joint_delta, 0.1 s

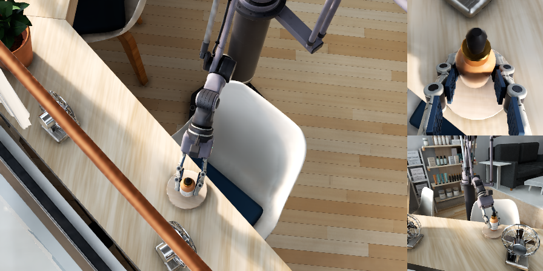R joints -28 45 156 10 40 168, 530 316 56, 62 46 -64, 59 -81 -1, 37. Camera 814 596 1389, -28 -25 -93, -76 64 6

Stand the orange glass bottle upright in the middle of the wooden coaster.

R500514511500502499495
